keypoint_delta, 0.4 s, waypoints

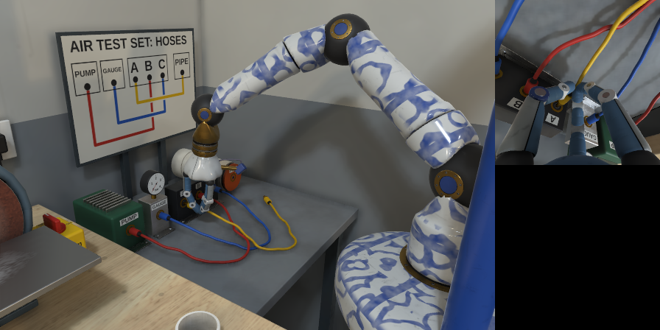R -114 450 880, -11 99 6, -46 1 -89, 0, tips 0 -13 147, 6 3 147, -3 2 148. Base. Camera 506, 0 36 93, 100 -1 0

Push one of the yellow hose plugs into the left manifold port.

R500502500510496560460499462t500536474i459477454m541476451 B500500500
